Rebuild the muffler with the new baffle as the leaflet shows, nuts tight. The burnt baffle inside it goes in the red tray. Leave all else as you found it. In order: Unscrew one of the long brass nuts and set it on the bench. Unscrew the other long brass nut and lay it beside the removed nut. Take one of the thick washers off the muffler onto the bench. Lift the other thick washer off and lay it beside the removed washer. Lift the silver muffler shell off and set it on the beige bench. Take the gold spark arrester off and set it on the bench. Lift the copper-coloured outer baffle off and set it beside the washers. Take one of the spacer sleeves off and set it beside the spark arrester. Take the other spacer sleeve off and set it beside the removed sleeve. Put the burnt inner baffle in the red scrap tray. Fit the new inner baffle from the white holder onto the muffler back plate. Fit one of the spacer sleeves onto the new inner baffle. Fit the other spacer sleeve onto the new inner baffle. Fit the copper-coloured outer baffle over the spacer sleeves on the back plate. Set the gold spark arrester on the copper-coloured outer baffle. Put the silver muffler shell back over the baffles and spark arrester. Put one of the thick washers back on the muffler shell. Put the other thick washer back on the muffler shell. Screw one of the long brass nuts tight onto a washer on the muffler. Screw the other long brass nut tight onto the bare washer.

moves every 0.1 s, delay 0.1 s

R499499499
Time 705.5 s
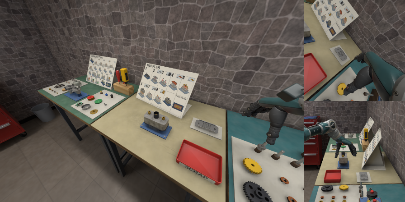C536 R588568308501600500515500599096t515488623i521606624m504606625r487607622l472604602e615526207 E508535

R499497499
R498491499e501494499
R498483500e501485500
R498476500e501480500
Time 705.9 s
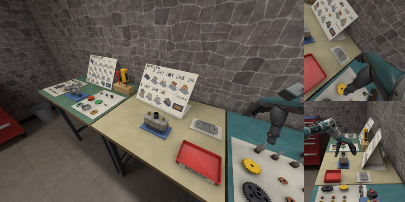C536 R588567308501600500515500599096t515488623i521606624m504606625r487607622l472604602e614526207 E508535

R499473499e500479499
R499475499e500480499
R499478499e501482499
R499479500e501482499
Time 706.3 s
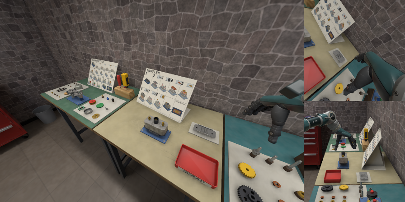C536 R588566308501600500515500599096t515488623i521606624m504606625r487607622l472604602e614527207 E508535

R498480500e501483499
R498481499e501484499
R499486499e503486499
R499493499e503493499
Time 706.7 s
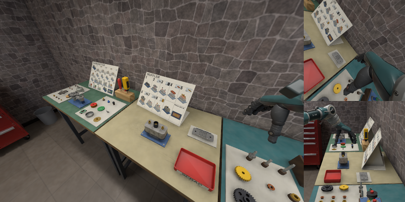C536 R588567308501600500515500599096t515488623i521606624m504606625r487607622l472604602e614526207 E508535

hold
hold
hold
hold
hold
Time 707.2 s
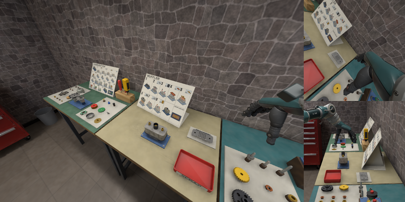C536 R588568308501600500515500599096t515488623i521606624m504606625r487607622l472604602e614526207 E508535

B500505498
B500513493
B501523488
B502533483
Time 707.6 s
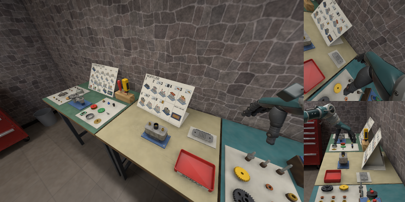C535 R587568308500600500515500599096t515488623i521606624m504606625r487607622l472604602e613526208 E508535

B502541479
B502549475
B503555472
B504560470
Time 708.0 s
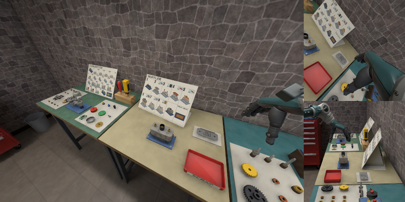C535 R587568308501600500515500599096t515488623i521606624m504606625r487607622l472604602e614526208 E508535

B504564468
B504567466
B505569464
B505569464
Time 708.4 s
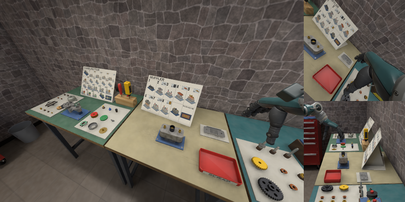C535 R588568308501600500515500599096t515488623i521606624m504606625r487607622l472604602e618526208 E508535

B504568465
B504566466
B504563468
B503558471
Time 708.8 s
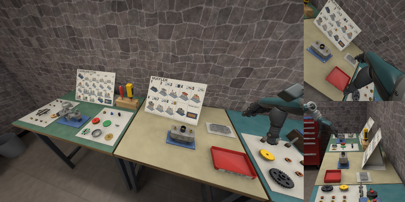C535 R588567308501600500515500599096t515488623i521606624m504606625r487607622l472604602e615526207 E508535

B503551474
B502544477
B502537481
B501528485
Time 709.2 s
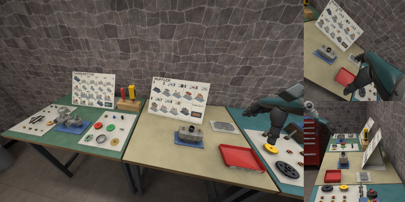C536 R589568308501600500515500599096t515488623i521606624m504606625r487607622l472604602e617527207 E508535

B501519490
B500509495
hold
hold
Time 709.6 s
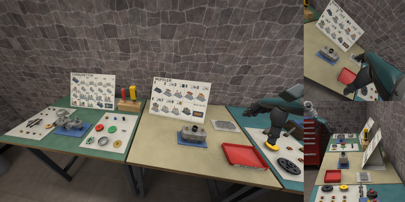C536 R589568308501600500515500599096t515488623i521606624m504606625r487607622l472604602e615527207 E508535

hold
hold
hold
hold
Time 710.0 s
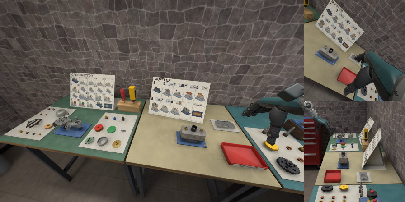C536 R588568308501600500515500599096t515488623i521606624m504606625r487607622l472604602e614526207 E508535

hold
hold
E489506
E465520
E435537
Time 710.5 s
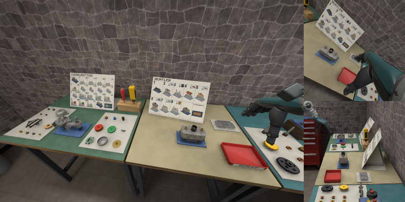C536 R586567310501600500513500599096t515488623i521606624m504606625r487607622l472604602e615526210 E507535

E415549
E416548
E440534
hold
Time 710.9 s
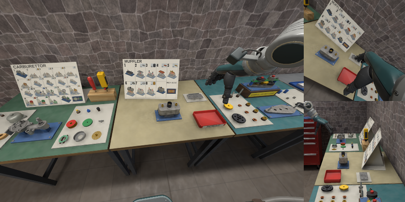C546 R559564333501600500484500599096t515488623i521606624m504606625r487607622l472604602e615522245 E490545

hold
hold
hold
hold
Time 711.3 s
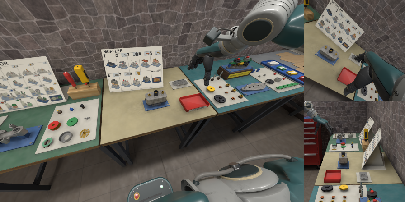C549 R547562340501600500473500596096t515488623i521606624m504606625r487607622l472604602e613521258 E484549

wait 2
Ri499500500m500496500
Ri497500500m500476497r500484501l500495502
Ri496500500m501449480r500456492l502471507
Ri495500500m502445456r502438465l506442491
Rm502465456r503452448l507441463
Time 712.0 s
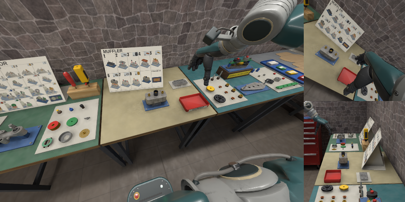C549 R547562340501600500473500596083t515488623i518605624m505567615r487575619l473586608e613521259 E484549

Rm501487473r503477457l505466455
Rr501496479l501493468
Rm500499495l500501487
Rr500501496l501500495
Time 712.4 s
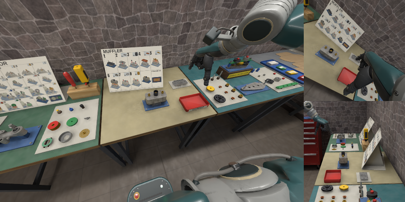C549 R547562340501600500473500596072t515488623i515605624m506544578r490539570l478539564e613521259 E484549

R495500502500502500500t500505502i500489502l500500497
R489502507500505500500t500511502i500483502l500500498
R481507515500509500500t500511501i500484501
R474512521500513500500t500512500i500489500
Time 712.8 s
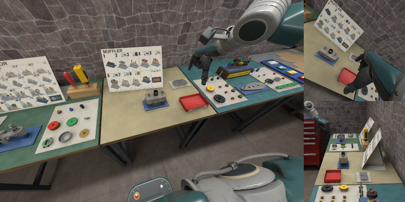C549 R544563342501600500477500597058t515495625i515592626m506544575r490540567l479539560e608514263 E484549

R468518525500516500500t500510500i500489500
R466523527500516500500t500511500i500488500
R466527528501516500500t500512500i500489500e459485546
R468530527501516501500t500510500i500488500e467504552
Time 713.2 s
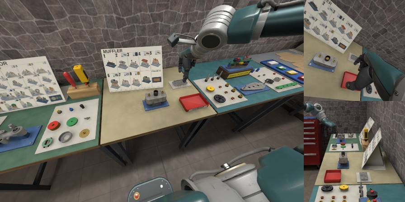C549 R530572354501600499499501600038t515508625i515578626m506544575r490540567l479539559e589500279 E484549

R471530524501515501500t500510500i500488500e473515550
R475527521501513501500t500509500i500494500e476519543
R480521515501510500500t500510500i500495500e482519534
R486515510501507500500e489518525
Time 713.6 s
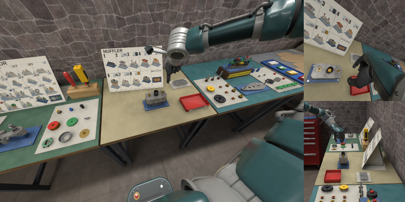C550 R518584364500600499520501598020t515520625i515567626m506544574r490540567l479539559e578506297 E484549

R491508505501504500500t500503499i500493499m500500499r500500499e495513515
R497503501t500502500i500499500m500499500
R499500499t500503500m500499500
Rm500500501
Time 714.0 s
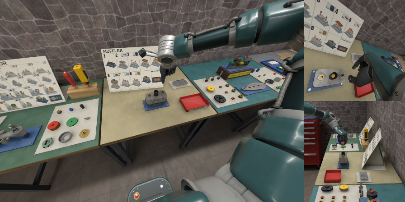C550 R515588366500600500525500597012t515525624i515562625m506544574r490540566l479539559e577510301 E484549

hold
hold
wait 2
R499499498
R499498497
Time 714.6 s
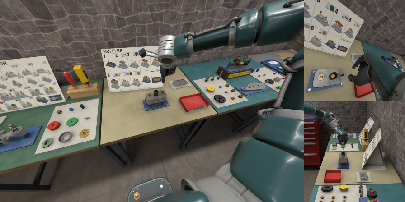C550 R515588366500600500525500597011t516528625i516564626m506543575r490540566l479539559e577510301 E484549

hold
hold
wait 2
R502498499
R507495500501501500500
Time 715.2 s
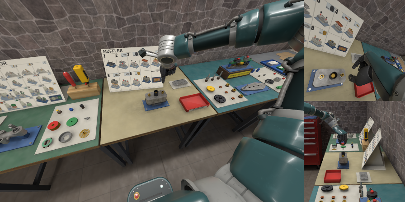C550 R516587366500600500525500597011t516528625i516564626m506543575r490540566l479539559e577509301 E484549

R512491502503502501500
R516488503504502501500
R521485503504502501500
R525483503505503501500e519500483
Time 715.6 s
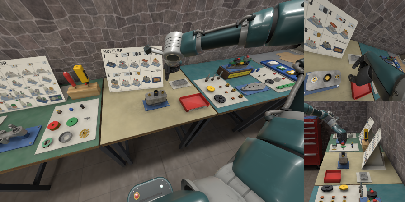C550 R523583368499600505528496596011t515528625i516564626m506543575r490540566l479539559e583510297 E484549

R529481503505504501500e522501480
R532480501506503502500e526505478
R534481500506503503500e529509476
R535482498507503503500e529513475
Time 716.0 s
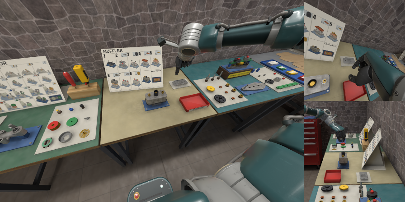C550 R535576369496599512532489594011t515528625i516564626m506543575r490540566l479539559e591511290 E484549

R534483497507503503500e530517474
R532485495507503504500e529522475
R529489494506502505500e529528476
R525492494506501506500e527533478
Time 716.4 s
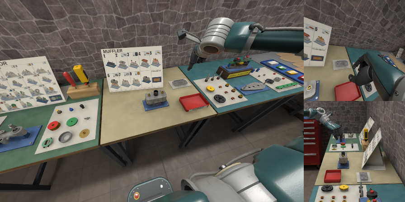C550 R550569369491597523537482591011t515528625i516564626m506543575r490540566l479539559e604518279 E484549

R521496494506501506500e525538481
R518501494505501506500e521542485
R515506495504502506500e517545489
R511512497502502506500e513548494
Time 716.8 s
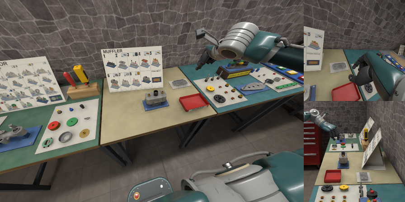C549 R559568367482594530540479589011t515528625i516564626m506543575r490540566l479539559e614533270 E484549

R508518499499503506500e508550501
R503524500496504505500e502550508
R497528501493503504500e497548515
R490530502491502503500e492543519
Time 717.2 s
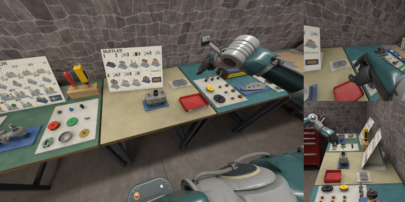C550 R562579367475593527547487587011t515528625i516564626m506543575r490540566l479539559e617559272 E484549

R481528503491500502500e487537524
R474525502491499500500e484532526
R468521502492497499500e480525529
R463515502493496498500e478519531
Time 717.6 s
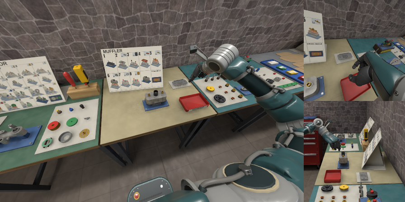C550 R554589368473595516546499589011t515528625i516564626m506543575r490540566l479539559e612571281 E484549

R461510501493495496500e476514532
R461505500494494494500e474509532
R461501498496493494500e473505530
R462498498497493493500e476500527
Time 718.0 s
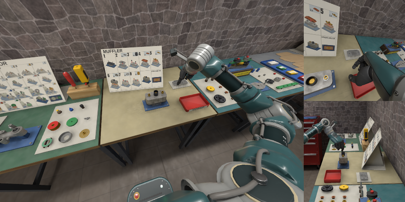C550 R538594368478598504539505592011t515528625i516564626m506543575r490540566l479539559e601578295 E484549

R465495497498494493500e475496526
R468493497499494493500e476494523
R472492496500495493500e478493520
R476491496500495493500e480493517
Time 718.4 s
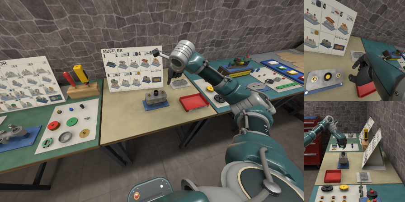C550 R524592367489599500531504595011t515528625i516564626m506543575r490540566l479539559e590577306 E484549

R480492496500496493500e483492514
R484493497501497494500e486493511
R488494497501498496500e489495508
R491495497500498497500e494495505
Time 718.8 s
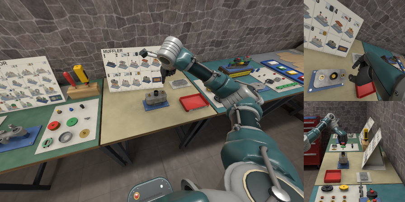C550 R517589366498600500526501597011t515528625i516564626m506543575r490540566l479539559e582573313 E484549

R495496498
hold
hold
hold
R500507499
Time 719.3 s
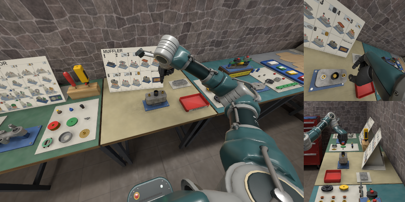C550 R515588366500600499525501597011t515528625i516564626m506543575r490540566l479539559e580572315 E484549

R501515499501501500500
R503527498
R504536498
R504540499500501500500
